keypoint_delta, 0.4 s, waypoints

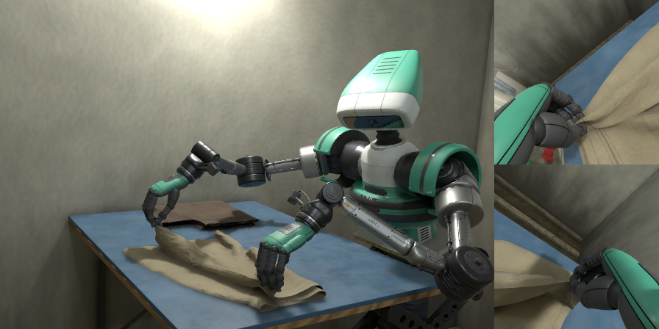R -214 389 1408, -13 99 -6, -88 -14 -46, 0, tips 18 57 119, 21 67 125, 4 58 124, -12 60 121, -27 62 110. L 72 420 1098, -11 99 -6, 86 13 50, 0, tips 17 -43 124, 23 -60 126, 2 -55 125, -12 -51 121, -27 -53 109. Base. Camera 1270, 1 15 99, 100 -5 0

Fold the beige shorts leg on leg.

R495527496496501499496500499t501519487i499485495m500494497r500500500l500500500 L499507498494499498502500503t503465480i497520491m502511495r500500500l500500500 B500500500
